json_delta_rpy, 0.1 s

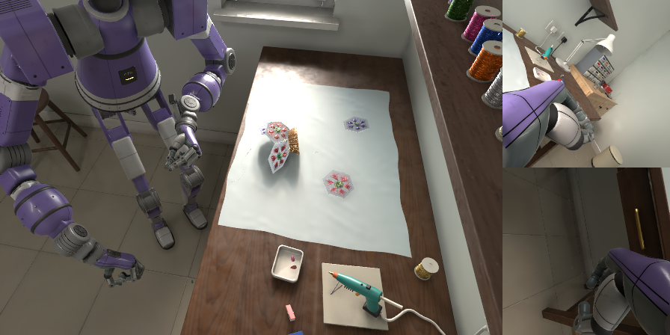R 450 -287 604, 48 -23 -85, 25 96 -12, 14, tips 18 27 107, 18 67 108, 6 43 75, -10 40 66. L 358 -34 899, 37 -92 -14, -93 -37 -2, 0, tips 15 -42 123, 18 -53 125, 6 -44 68, -10 -41 60. Camera 956 -173 1590, -52 36 -78, 57 82 -1

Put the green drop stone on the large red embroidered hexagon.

{"right": {"position": {"x": -13.0, "y": 4.3, "z": -11.7}, "rotation": {"roll": 2.0, "pitch": 2.4, "yaw": -2.9}}}
